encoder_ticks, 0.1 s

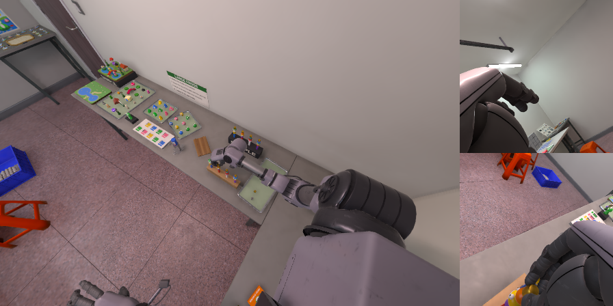R joints 0 20 94 35 -59 -26, 471 -346 162, 0 0 -100, 92 40 0, 6, tips 15 37 124, 22 60 125, 5 57 125, -11 40 63, -27 38 56. L joints -26 8 136 136 31 -134, 443 257 384, 75 26 -61, -59 -17 -79, 96, tips 15 12 123, 26 -105 124, 5 -106 125, -16 -106 122, -40 -102 103. Torso joints 666. Base. Camera 197 -56 983, 28 -42 -87, -83 -55 0
2045,2270,3115,2445,1372,1751,6,15,37,124,22,60,125,5,57,125,-11,40,63,-27,38,56,1756,2142,3597,3594,2406,524,96,15,12,123,26,-105,124,5,-106,125,-16,-106,122,-40,-102,103,666,0,0,2048

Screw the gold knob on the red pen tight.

2035,2252,3124,2383,1389,1828,0,19,66,110,21,43,119,5,42,117,-11,40,61,-27,38,54,1756,2143,3597,3594,2407,525,96,15,12,123,26,-105,124,5,-106,125,-16,-106,122,-40,-102,103,666,0,0,2048
